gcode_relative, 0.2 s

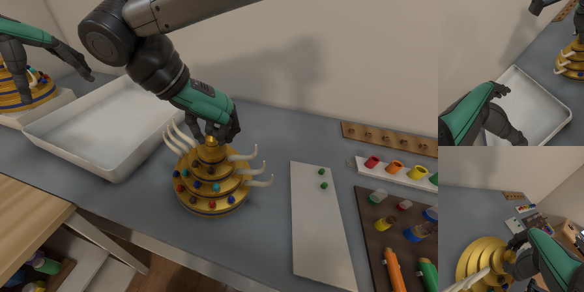R 465 -6 157, 1 0 -100, 11 -99 0, 21, tips 16 28 124, 24 64 125, 5 65 124, -10 43 56, -22 42 51. L 562 303 223, 0 0 -100, -79 61 0, 96, tips 15 12 123, 21 -106 124, 4 -106 125, -13 -107 122, -28 -104 102. Base. Head -3 31. Camera 200 -5 405, 70 -4 -72, -5 -100 1

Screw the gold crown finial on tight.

T1 G91 G1 X0.0 Y0.6 Z0.0 A0.1 B0.0 C-15.0 S6.5
T1 M100 (thumb) 0.2 -0.9 0.8
